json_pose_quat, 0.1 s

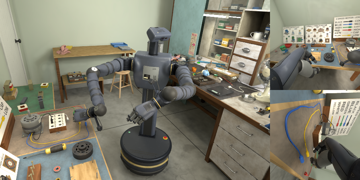R 563 -397 36, -63 -47 -61, 59 -81 1, 8, tips 15 31 124, 15 64 125, 7 44 74, -10 40 66, -21 39 59. L 724 -24 217, -14 -56 -82, -86 48 -18, 8, tips 15 -30 125, 15 -62 125, 6 -44 74, -10 -40 66, -21 -39 60. Base. Camera 1433 116 722, -89 -16 -43, -20 98 4
{"right": {"position": [0.563, -0.397, 0.036], "rotation": [0.141, 0.854, 0.278, -0.416], "gripper": 0.008, "thumb": [0.015, 0.031, 0.124], "index": [0.015, 0.064, 0.125], "middle": [0.007, 0.044, 0.074], "ring": [-0.010, 0.040, 0.066], "little": [-0.021, 0.039, 0.059]}, "left": {"position": [0.724, -0.024, 0.217], "rotation": [0.206, 0.459, -0.836, 0.220], "gripper": 0.008, "thumb": [0.015, -0.030, 0.125], "index": [0.015, -0.062, 0.125], "middle": [0.006, -0.044, 0.074], "ring": [-0.010, -0.040, 0.066], "little": [-0.021, -0.039, 0.060]}, "base": [0.000, 0.000, 0.000]}

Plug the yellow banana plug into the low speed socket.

{"right": {"position": [0.563, -0.397, 0.022], "rotation": [0.144, 0.849, 0.275, -0.429], "thumb": [0.016, 0.030, 0.124], "middle": [0.006, 0.044, 0.074]}, "left": {"thumb": [0.015, -0.030, 0.124], "index": [0.015, -0.063, 0.125], "middle": [0.006, -0.043, 0.074]}, "base": [0.000, 0.000, 0.001]}
